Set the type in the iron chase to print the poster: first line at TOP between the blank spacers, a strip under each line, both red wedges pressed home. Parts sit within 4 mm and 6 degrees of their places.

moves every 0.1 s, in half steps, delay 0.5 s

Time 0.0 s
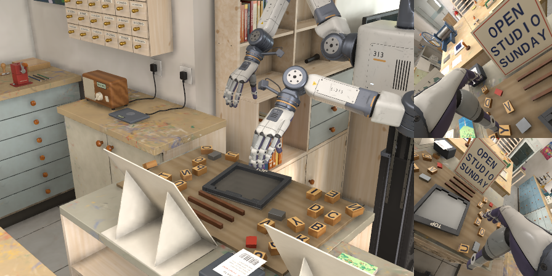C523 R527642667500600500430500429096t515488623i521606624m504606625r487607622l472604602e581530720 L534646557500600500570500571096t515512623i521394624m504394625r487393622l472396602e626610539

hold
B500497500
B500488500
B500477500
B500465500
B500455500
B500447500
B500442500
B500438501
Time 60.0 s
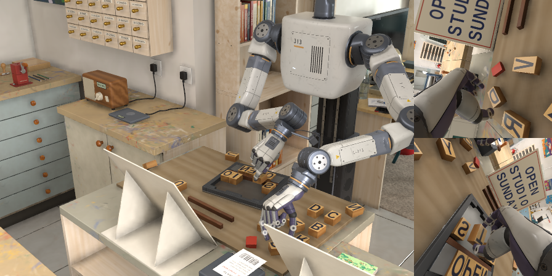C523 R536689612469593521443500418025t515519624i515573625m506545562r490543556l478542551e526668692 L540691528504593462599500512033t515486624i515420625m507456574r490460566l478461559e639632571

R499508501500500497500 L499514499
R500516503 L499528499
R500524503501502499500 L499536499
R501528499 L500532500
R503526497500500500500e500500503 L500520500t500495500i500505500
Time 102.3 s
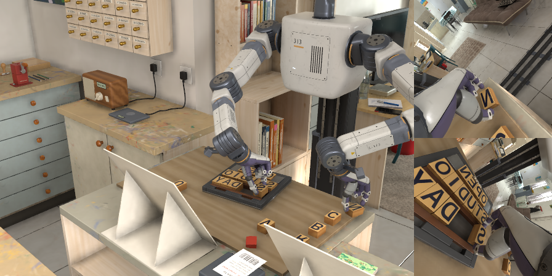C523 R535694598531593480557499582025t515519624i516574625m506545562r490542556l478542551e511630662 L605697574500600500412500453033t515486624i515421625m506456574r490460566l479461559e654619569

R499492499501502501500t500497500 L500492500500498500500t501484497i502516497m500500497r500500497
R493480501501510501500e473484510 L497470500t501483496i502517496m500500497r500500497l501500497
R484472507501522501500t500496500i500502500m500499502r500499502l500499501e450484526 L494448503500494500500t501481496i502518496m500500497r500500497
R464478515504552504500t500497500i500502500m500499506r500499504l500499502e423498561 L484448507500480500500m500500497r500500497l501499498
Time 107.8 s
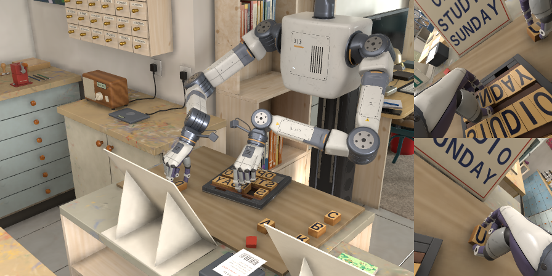C523 R468698617500600500426500432027t515518624i515575626m506544574r490540566l478539560e485645718 L522695606503600505557494582028t514483624i514425625m507455563r490458556l478459551e612655591

R565476484504400507500m500500497r500500497l500500498 L515502355512470527500m500501507r500501506l501501503
R572490483503386509500t502518497m500500497r500500497l500500498 L513500345512468533500m500500505e570486474
R572500483500384508500 L512502346509468533500m500499504r500501505l500500502e561486480
R570500483498388507500m500500497r500501498l500501498e489468472 L512500352507470533500r500500502
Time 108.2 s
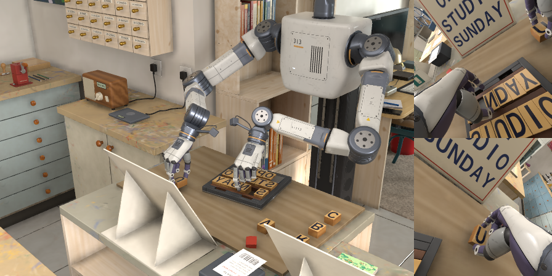C523 R469691617499600500433499426025t515519624i515573625m506544570r490540562l479539556e482640719 L522691602500600506555495584031t515485624i515422625m507456564r490458557l478459552e615653589

R568500484498390507500 L512502360504470533500r500500502l500500502
R568500484496390507500 L512504363504470533500l500500502
R570502485494388506500m500501498r499501499l500501499 L510508384504476527500
R571500484493384504500 L507508412500482520500l501500501
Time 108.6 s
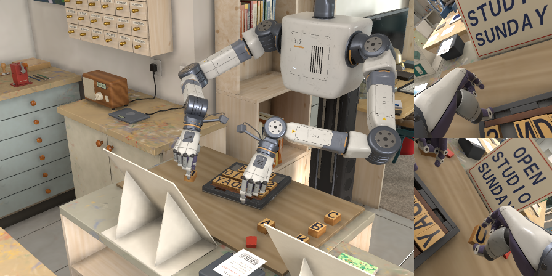C523 R482687614493600500496500400025t515519624i515573625m507544566r490540559l479539554e478633720 L523690574478597513538496593030t515485624i515422625m507457572r490460563l479460556e628651583

R574500484493380504500 L502506451500488511500l501500501
R572500483491380503500t501518496r500501499l500501499 L502504482
R572500483490378501500e547488388
R571500481490380498500e554474383 L500500500499500501500
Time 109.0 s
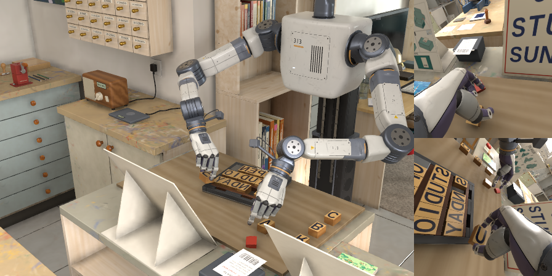C523 R495687611490599492566500424025t515519624i515573625m507544564r490541557l479540552e479631710 L525691545456589510519499598031t515485624i515422625m507456574r490460566l478461558e633650583

R570500483492382497500e565470381
R565502481494386497500e581472388
R554506484494408497500e575480411
R537506489497440497500e555484441
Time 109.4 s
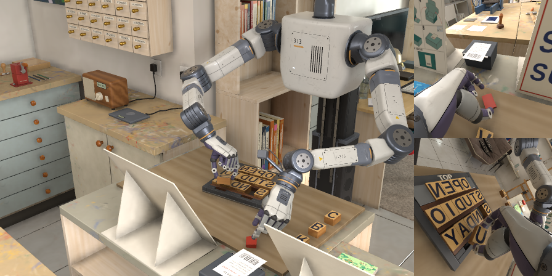C523 R510687607499598481600500497025t515519624i515573625m507545562r490542556l478541551e487631690 L525692536449586507512499599031t515485624i515422625m507456574r490460566l479461559e633651583

R517506497499468499500e529488466
hold
hold
hold
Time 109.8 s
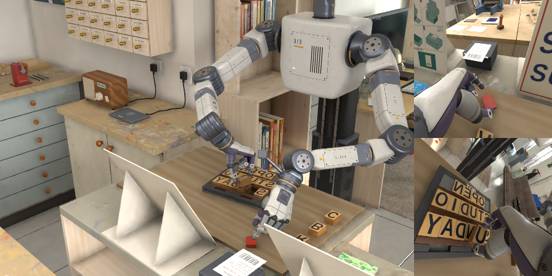C523 R524687603517597482572500569025t515519624i515573625m507545562r490542556l478542551e500626669 L525692536449586506512500599031t515485624i515422625m507456574r490460566l479461560e633651583

R501500499
hold
hold
R500504500
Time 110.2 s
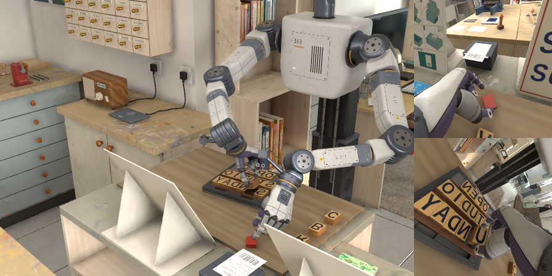C523 R528688603521597485556500583025t515519624i515573625m507545562r490542556l478542551e504625665 L525691536449586506512500599031t515485624i515422625m507456574r490460566l479461560e633651583

R500508500501500499500
R501512501
R503516500
R499514501 L500504500
